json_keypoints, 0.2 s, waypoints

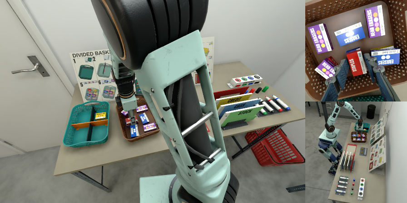R 390 202 46, -1 0 -100, -97 -26 1, 42. Base. Camera -2 128 615, 66 -6 -75, -9 -100 0
{"arm": {"points": [391.0, 203.0, 166.4, 419.6, 210.6, 46.1, 360.1, 194.4, 46.7]}, "base": [0.0, 0.0, 0.000]}

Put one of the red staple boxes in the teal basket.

{"arm": {"points": [390.8, 203.0, 164.1, 419.6, 210.8, 43.9, 360.2, 194.7, 44.4]}, "base": [0.0, 0.1, 0.000]}
